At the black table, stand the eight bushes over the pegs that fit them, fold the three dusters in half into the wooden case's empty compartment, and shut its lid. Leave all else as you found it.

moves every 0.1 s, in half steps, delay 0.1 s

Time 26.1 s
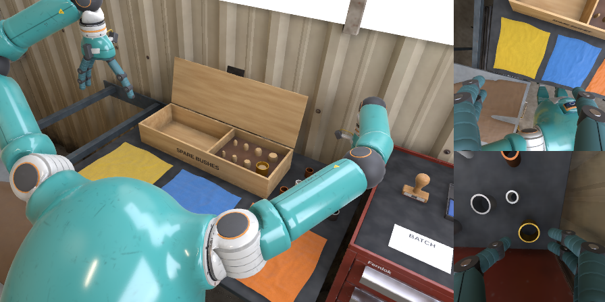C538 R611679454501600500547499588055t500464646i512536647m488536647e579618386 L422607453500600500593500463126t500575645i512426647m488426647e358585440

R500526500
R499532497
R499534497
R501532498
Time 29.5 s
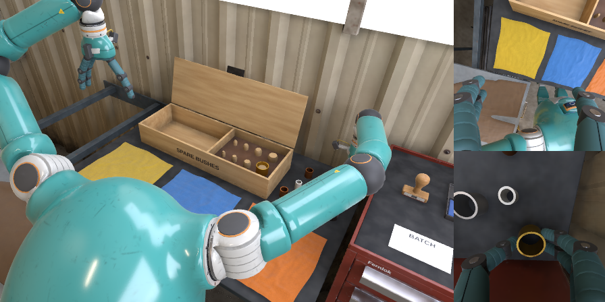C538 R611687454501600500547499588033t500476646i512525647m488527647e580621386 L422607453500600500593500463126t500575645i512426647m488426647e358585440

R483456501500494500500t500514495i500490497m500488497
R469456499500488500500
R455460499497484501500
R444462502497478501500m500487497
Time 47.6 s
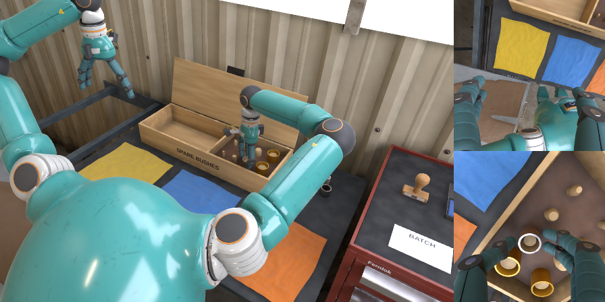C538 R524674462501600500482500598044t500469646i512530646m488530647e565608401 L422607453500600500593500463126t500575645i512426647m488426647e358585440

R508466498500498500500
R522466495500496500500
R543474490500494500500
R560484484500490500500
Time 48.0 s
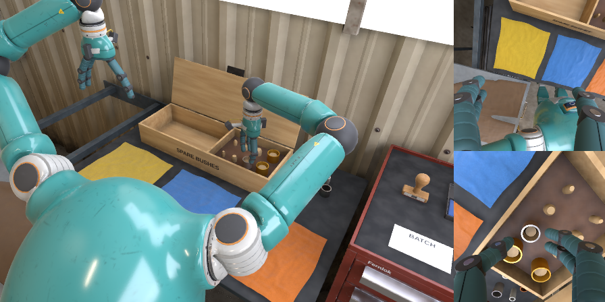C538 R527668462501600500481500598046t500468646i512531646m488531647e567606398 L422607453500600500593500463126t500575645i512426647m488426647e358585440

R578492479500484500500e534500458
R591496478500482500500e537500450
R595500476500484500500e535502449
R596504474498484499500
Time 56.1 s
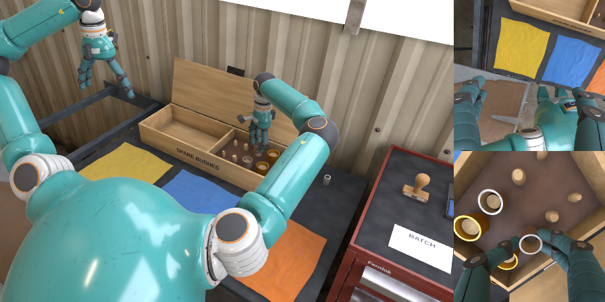C538 R535673479500600500471500596025t500478645i512519646m488522647e559613408 L422607453500600500593500463126t500575645i512426647m488426647e358585440

R500510500
R500510500
R500510500
R500510500
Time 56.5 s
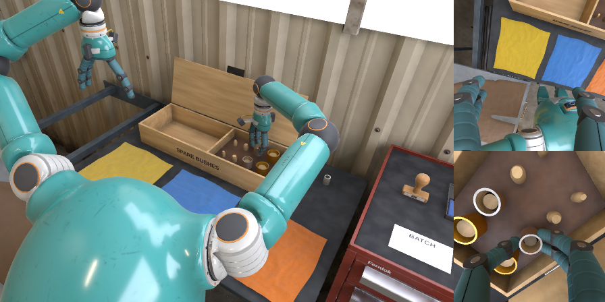C538 R535676479500600500471500596025t500478645i512519646m488522647e559614409 L422607453500600500593500463126t500575645i512426647m488426647e358585440

R500510500
R500500500
hold
hold
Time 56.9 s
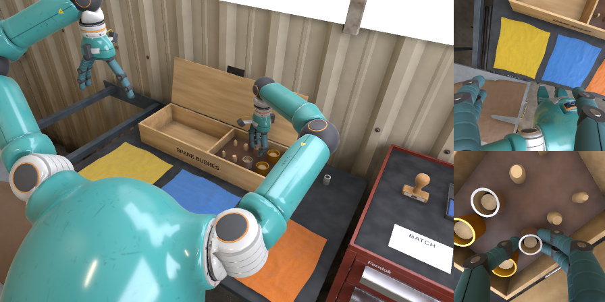C538 R535676479500600500471500596025t500478645i512519646m488522647e559614409 L422607453500600500593500463126t500575645i512426647m488426647e358585440

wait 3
Rt500512496i500493498
Rt500506498i500497499m500495498
Rt500499500i500501500m500501500
Rt500498500i500502500m500502500
Rt500497500i500503500m500503500
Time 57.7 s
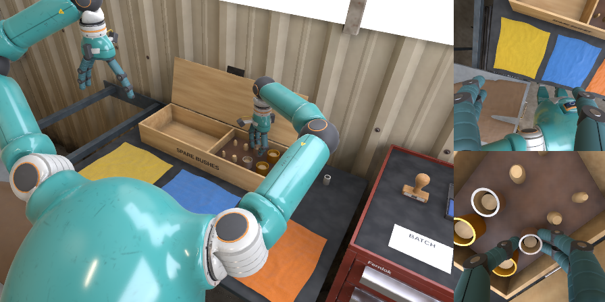C538 R535676479500600500471500596028t500477645i512520646m488523647e559614409 L422607453500600500593500463126t500575645i512426647m488426647e358585440

Rt500497500i500504500m500504500
Rt500497500
Ri500503500m500502500
hold
Rt500499500i500502500
hold
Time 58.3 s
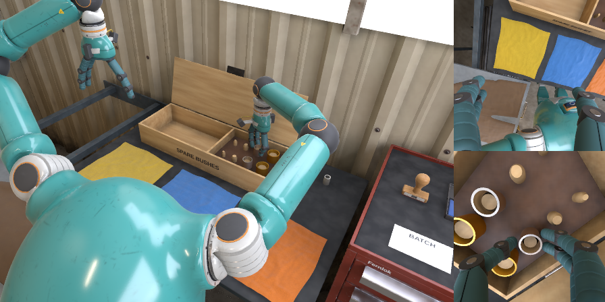C538 R535676479500600500471500596037t500473645i512526646m488527647e559614409 L422607453500600500593500463126t500575645i512426647m488426647e358585440

hold
R500494500t500499500i500502500m500501500
R500488500
R500478500
R501470498
R504466493500504500500
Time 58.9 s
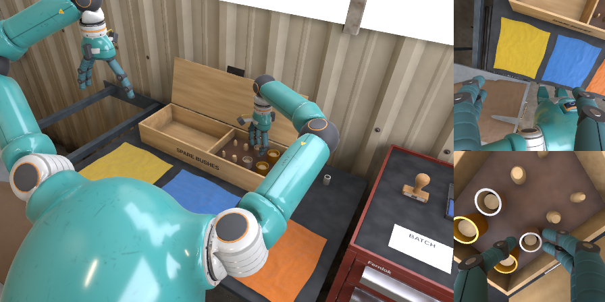C538 R535673479500600500471500596039t500472646i512528646m488527647e559613408 L422607453500600500593500463126t500575645i512426647m488426647e358585440

R510468485498510499500
R520474473498516499500
R530482462500522500500
R538492449500530500500
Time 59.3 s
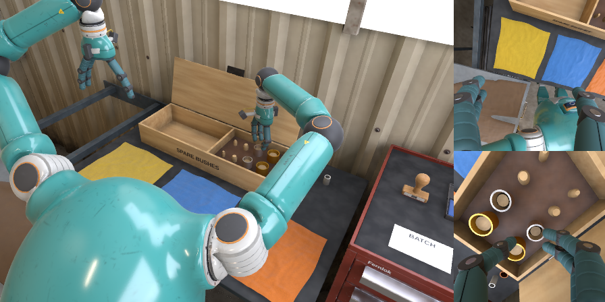C538 R538667474501600499479501598039t500472646i512528646m488527647e564610403 L422607453500600500593500463126t500575645i512426647m488426647e358585440

R543498442500536500500e546484444
R546500440500536500500
R545498438500536500500
R542502439500536500500
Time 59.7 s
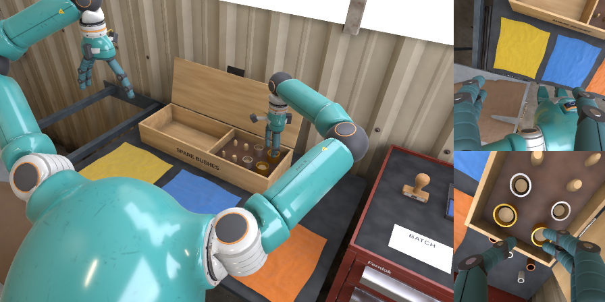C538 R547666462501600500505500600039t500472646i512528646m488527647e574607390 L422607453500600500593500463126t500575645i512426647m488426647e358584440

R538502441500538500500
R529504445497538501500
R519506448497536501500
R508512455500534500500
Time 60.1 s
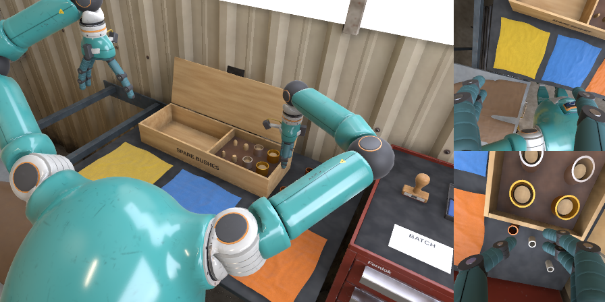C538 R554666449501600500533500594039t500472646i512528646m488527647e580607378 L422607453500600500593500463126t500575645i512426647m488426647e358584440

R499516461500532500500
R494522470500524500500
R494528480500518500500
R498534489e502504497
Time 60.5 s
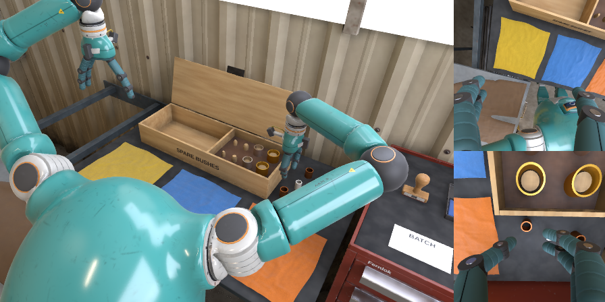C538 R554671442501600500552499586039t500472646i512528646m488527647e583608373 L422607453500600500593500463126t500575645i512426647m488426647e358584440

R498536496499504502500e501506503
R498538499e500510507
R500542500e501510506
R500542500e502512504
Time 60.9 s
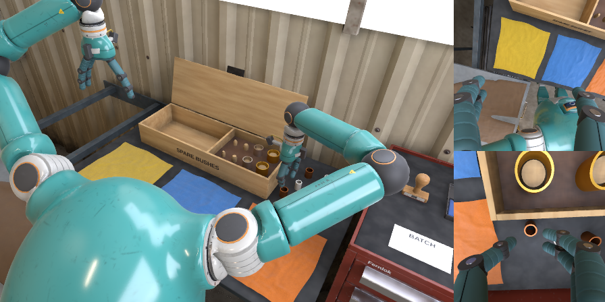C538 R553679441500600500555500584039t500472646i512528646m488527647e583610373 L422607453500600500593500463126t500575645i512426647m488426647e358585440

R500540500
R500536500
R500530500
R500522500
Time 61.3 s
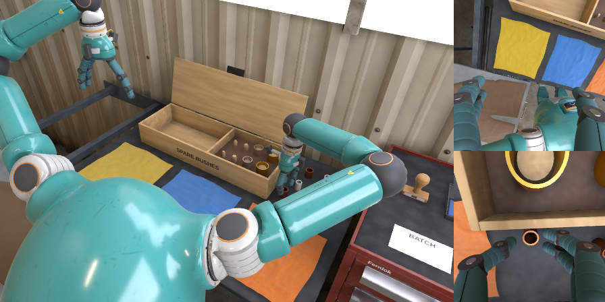C538 R553687441500600500555500584039t500472646i512528646m488527647e583612375 L422607453500600500593500463126t500575645i512426647m488426647e358585440

R500514500
R500506500
R500502500
hold
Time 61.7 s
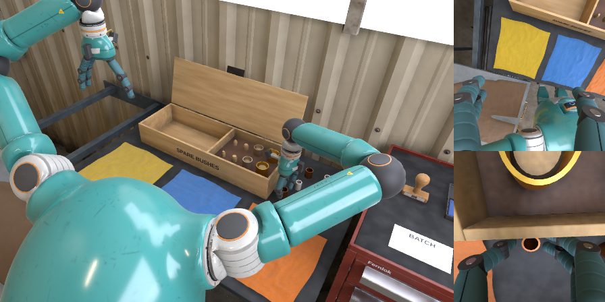C538 R553690441500600500554500584039t500472646i512528646m488527647e583613375 L422607453500600500593500463126t500575645i512426647m488426647e358585440

hold
Rt500504500i500497500m500496500
Rt500505500i500496500m500495500
Rt500505500m500495500
Rt500505500i500496500m500495500
Rt500505500i500496500m500495500
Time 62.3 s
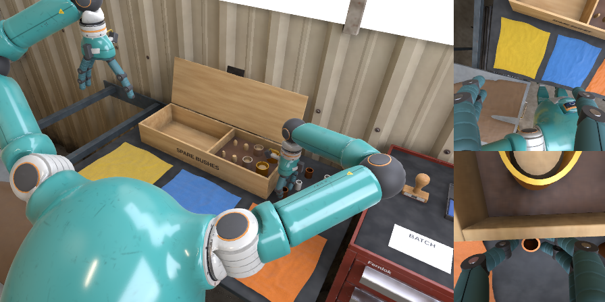C538 R553690441500600500554500584030t500477645i512524646m488523647e583613375 L422607453500600500593500463126t500575645i512426647m488426647e358585440

Rt500505500i500496500m500495500
Rt500505500i500496500m500495500
Rt500505500i500496501m500499500
Rt500499500i500496501
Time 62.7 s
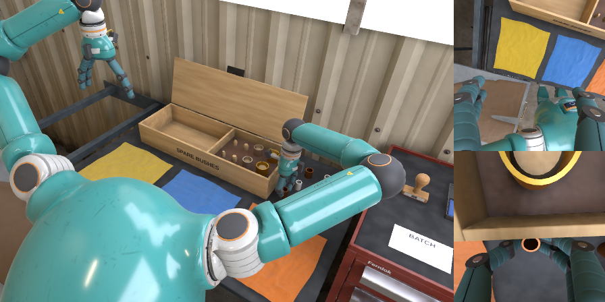C538 R553689441500600500554500584021t500481646i512520646m488519647e583613375 L422607453500600500593500463126t500575645i512426647m488426647e358585440

Ri500496500
Rt500504499i500498499m500495499
Rt500511497i500496498m500492498
Rm500493498
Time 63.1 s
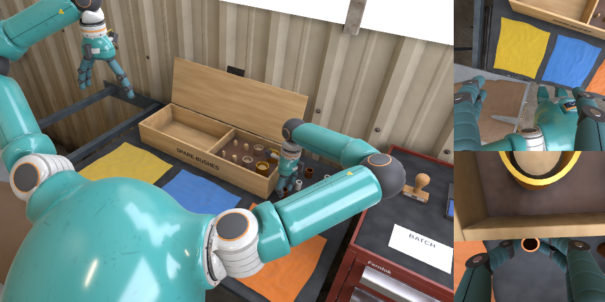C538 R553689441500600500554500584020t500481646i512518647m488519647e583613375 L422607453500600500593500463126t500575645i512426647m488426647e358585440

Rt500510496i500495498m500493497
Rt500510496i500494498m500492497
Rm500491497
hold
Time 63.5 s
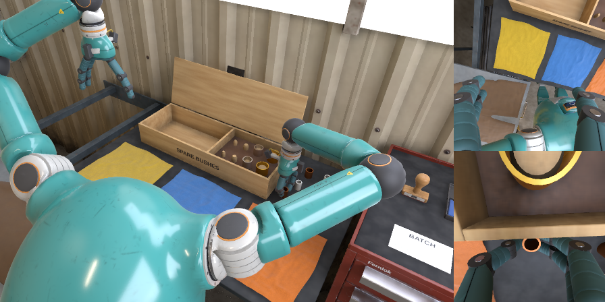C538 R553690441500600500554500584018t500483645i512518646m488519647e583613375 L422607453500600500593500463126t500575645i512426647m488426647e358585440

Ri500493498m500490497
R500494500t500510496
R500486500
R500474500
R500464500t500511496
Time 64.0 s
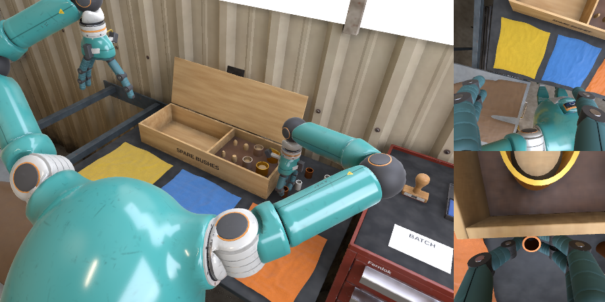C538 R553688441500600500554500584018t500483645i512518646m488519647e583612374 L422607453500600500593500463126t500575645i512426647m488426647e358585440

R500456500m500489497
R500450500i500492497
R499448502498498499500t500512495m500488496
R499450502498494499500i500491497
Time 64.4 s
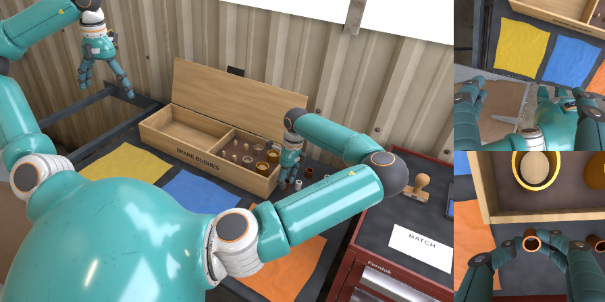C538 R553678441500600500554500584018t500483645i512518646m488519647e583609373 L422607453500600500593500463126t500575645i512426647m488426647e358585440

R498450503500486500500e494478498
R496454507500482500500
R486460515500478500500
R471472522500476500500
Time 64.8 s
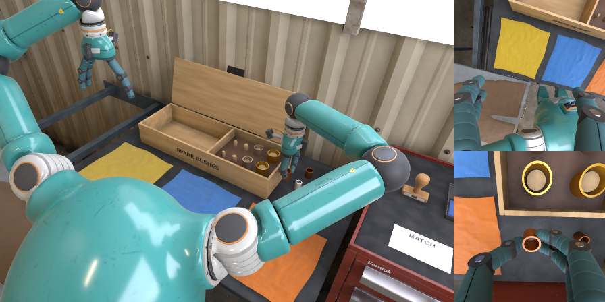C538 R553668442501600500545500589017t500484645i512517646m488519647e581606374 L422607453500600500593500463126t500575645i512426647m488426647e358584440

R459482530500478500500
R447490537500480500500
R441496540500484500500
R437500542500486500500e465496558
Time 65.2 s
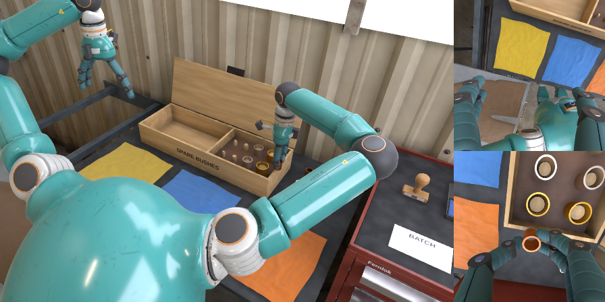C538 R543664449500600500530500595017t500484645i512517646m488519647e576605385 L422607453500600500593500463126t500575645i512426647m488426647e358584440

R436502544500486500500e460494558
R434502543500486500500e457498558
R434502543500486500500e455498554
R436502544502486501500
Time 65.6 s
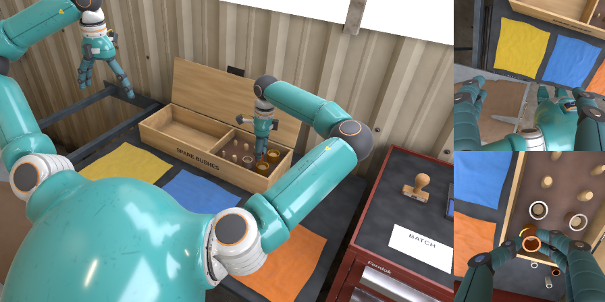C538 R529664458501600499520501598017t500484645i512517646m488519647e567604397 L422607453500600500593500463126t500575645i512426647m488426647e358585440

R438502541502488501500
R445504536500490500500
R455508528500490500500
R467512521
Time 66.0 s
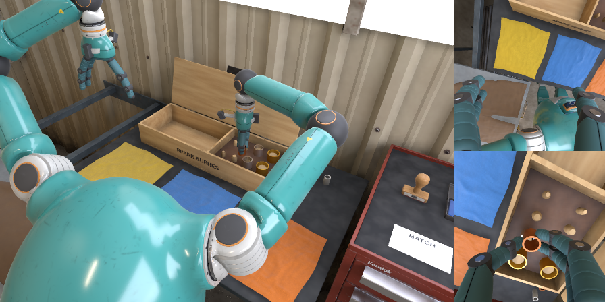C538 R517665467501600499511501599017t500484645i512517646m488519647e558606407 L422607453500600500593500463126t500575645i512426647m488426647e358585440

R482516512502496501500
R491518506
R496514502
R499508502
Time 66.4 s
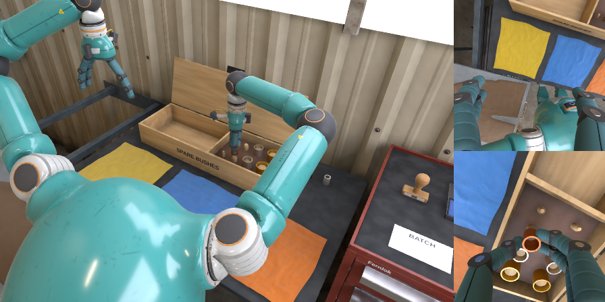C538 R513669469500600500509500600017t500484645i512517646m488519647e556608409 L422607453500600500593500463126t500575645i512426647m488426647e358585440

hold
hold
hold
R501500498
R501504498
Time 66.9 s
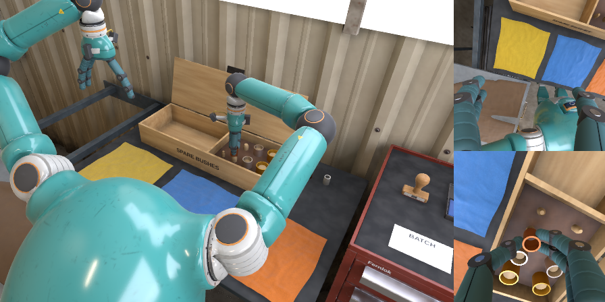C538 R513669469500600500509500600017t500484645i512517646m488519647e556608409 L422607453500600500593500463126t500575645i512426647m488426647e358585440

R501506498
R501508498
R501510498
R500512500
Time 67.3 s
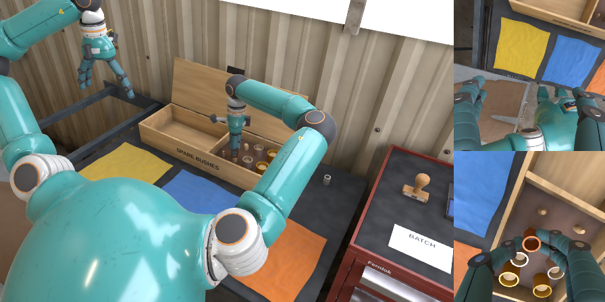C538 R513671469500600500509500600017t500484645i512517646m488519647e557609409 L422607453500600500593500463126t500575645i512426647m488426647e358585440

R500510500
R500510500
R500510500
R500512500e496496502
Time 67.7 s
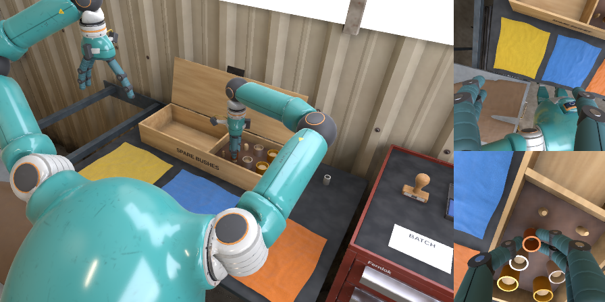C538 R513673469500600500509500600017t500484645i512517646m488519647e557610409 L422607453500600500593500463126t500575645i512426647m488426647e358585440

R500512500e496496502
R500510500e498502503
R500510500e501508503
R500510500
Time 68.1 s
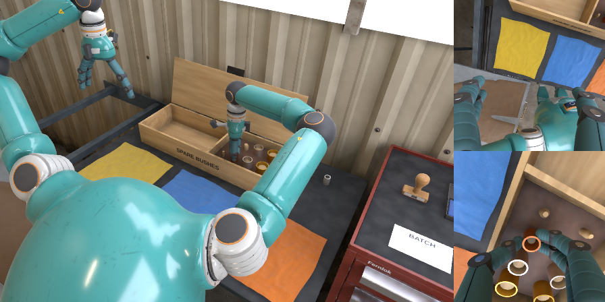C538 R513676469500600500509500600017t500484645i512517646m488519647e557610409 L422607453500600500593500463126t500575645i512426647m488426647e358585440

R500510500
R500500500 L500500500
hold
hold
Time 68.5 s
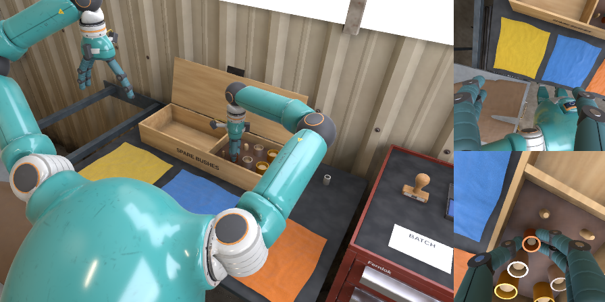C538 R513676469500600500509500600017t500483645i512517646m488518647e557610409 L422607453500600500593500463126t500575645i512426647m488426647e358585440

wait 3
Rt500511496i500493497m500489496
Rt500505498i500497499m500495498
Rt500499500i500501500m500501500
Rt500498500i500502500m500502500
Rt500497500i500503500m500503500
Rt500497500i500504500m500504500
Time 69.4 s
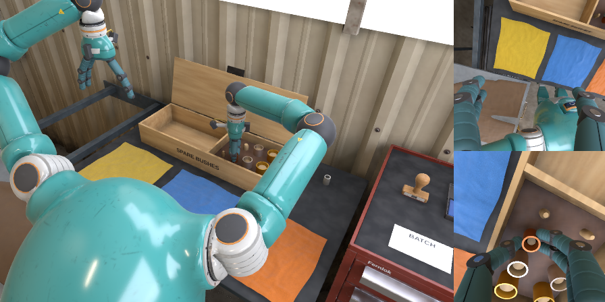C538 R513676469500600500509500600022t500481646i512519646m488520647e557610409 L422607453500600500593500463126t500575645i512426647m488426647e358585440

Rt500497500i500504500m500504500
Rt500497500i500502500m500502500
Rt500497500
hold
hold
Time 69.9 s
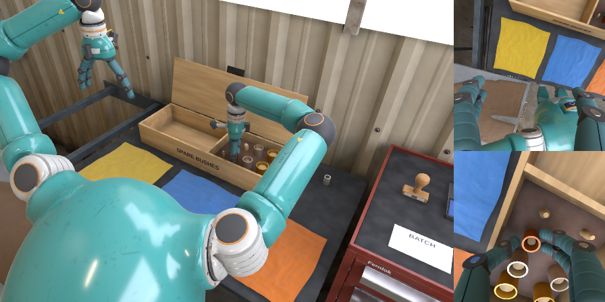C538 R513676469500600500509500600030t500476646i512522646m488524647e557610409 L422607453500600500593500463126t500575645i512426647m488426647e358585440

hold
R500494500t500495500i500505501m500504500
R500488500
R500478500
R503470499i500502500
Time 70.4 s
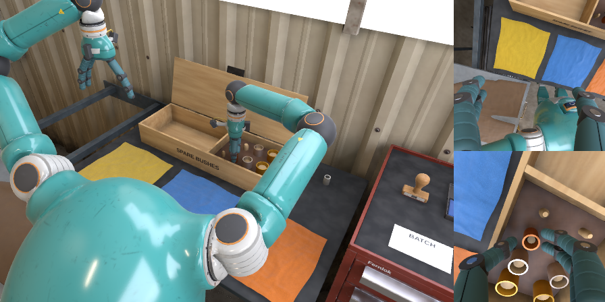C538 R513674469500600500509500600038t500472646i512526647m488527647e557609409 L422607453500600500593500463126t500575645i512426647m488426647e358585440

R510466499
R519468496
R540474493
R560482489500498500500
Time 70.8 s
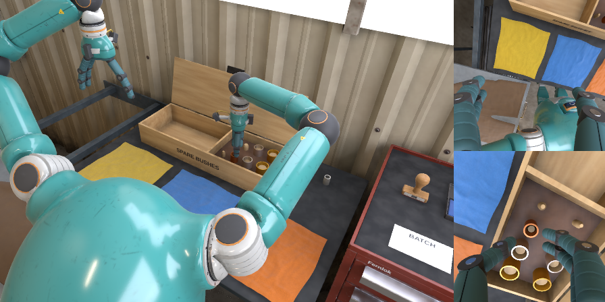C538 R518667468500600500509500600039t500471646i512527647m488527647e559607406 L422607453500600500593500463126t500575645i512426647m488426647e358585440

R581490486e538494463
R592496483498496499500
R597498482
R599500483501498498500
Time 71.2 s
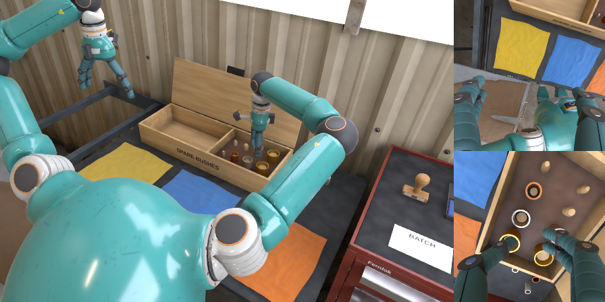C538 R536666465500600499506501600039t500471646i512527647m488527647e568607397 L422607453500600500593500463126t500575645i512426647m488426647e358585440

R599500483501498498500
R596502484500496500500e531504460
R593508489e523504468
R590514497500498500500
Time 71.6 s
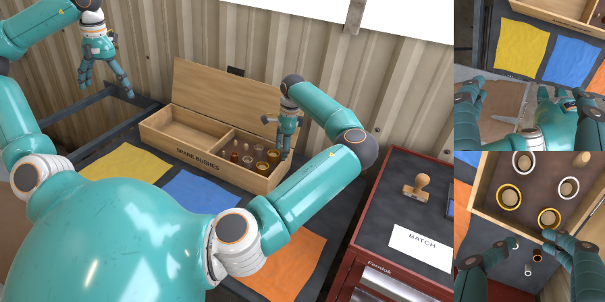C538 R558666461500600500505500600039t500471646i512527647m488527647e575609389 L422607453500600500593500463126t500575645i512426647m488426647e358585440

R585524505
R579530514501498498500
R564538515501496498500
R551544517
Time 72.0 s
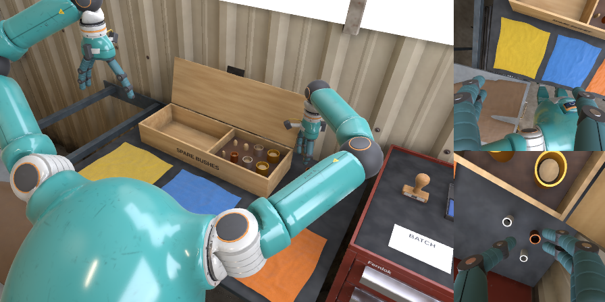C538 R574672463500600500503500600039t500471646i512527647m488527647e577613389 L422607453500600500593500463126t500575645i512426647m488426647e358585440

R535544513
R521542509
R509540504
R503540499
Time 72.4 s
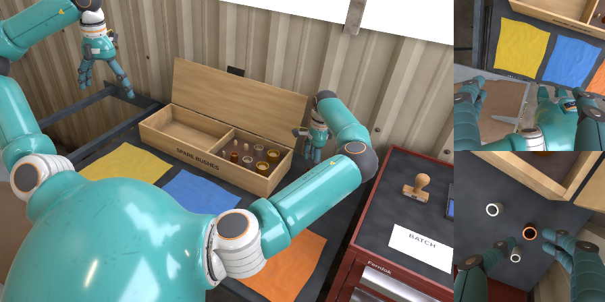C538 R580682465501600500502500600039t500471646i512527647m488527647e577618391 L422607453500600500593500463126t500575645i512426647m488426647e358585440

R500536500500500500500e499510502
R500530500e499506504
R499520502
R498516499
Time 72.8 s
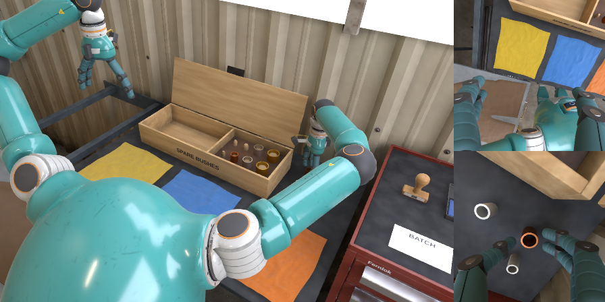C538 R580688465501600500502500600039t500471646i512527647m488527647e577620391 L422607453500600500593500463126t500575645i512426647m488426647e358585440

hold
hold
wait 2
Rt500504500i500495500m500496500
Rt500505500m500495500
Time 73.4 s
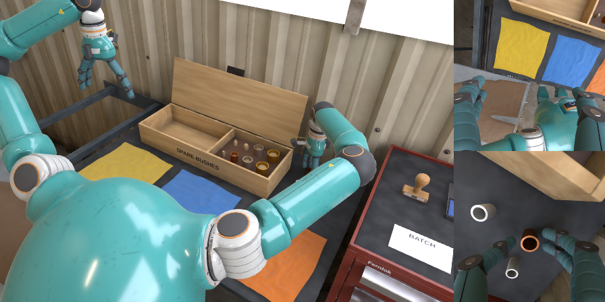C538 R579689465501600500502500600038t500472646i512527647m488527647e577621391 L422607453500600500593500463126t500575645i512426647m488426647e358585440

Rt500505500i500494500m500495500
Rt500505500i500494500m500495500
Rt500505500i500494500m500495500
Rt500505500i500494500m500495500
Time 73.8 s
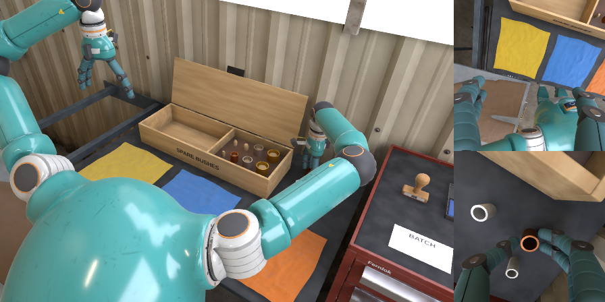C538 R579689465501600500502500600025t500478646i512519647m488521647e577621391 L422607453500600500593500463126t500575645i512426647m488426647e358585440

Rt500505500i500494500m500495500
Rt500501500i500494500m500495500
Rt500503499i500498499m500498499
Rt500508497i500495498m500495498
Rt500513495i500493497m500492497
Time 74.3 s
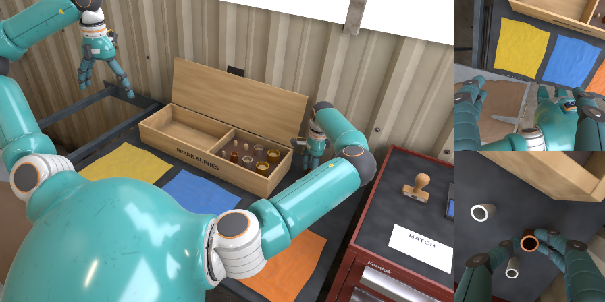C538 R579689465501600500502500600020t500480646i512515647m488518647e577621391 L422607453500600500593500463126t500575645i512426647m488426647e358585440

Rt500514494i500491496m500490496
Rt500514495i500490496
Rt500513495m500489496
hold
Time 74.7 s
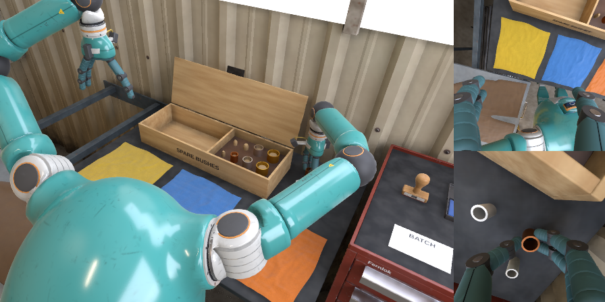C538 R580689465501600500502500600017t500482645i512515646m488518646e577621391 L422607453500600500593500463126t500575645i512426647m488426647e358585440

hold
R500494500
R500486500
R502474501
R500464500
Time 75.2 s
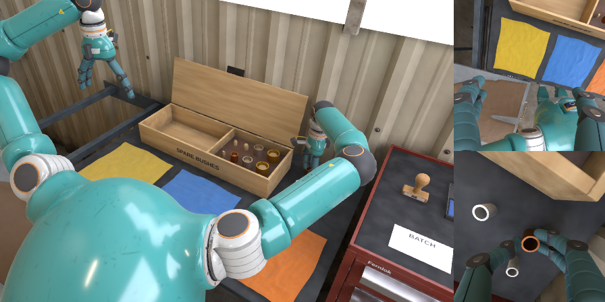C538 R580687465501600500502500600017t500482645i512515646m488518646e577620391 L422607453500600500593500463126t500575645i512426647m488426647e358585440

R500454500
R498448499
R494446498500498500500
R484448495500496500500
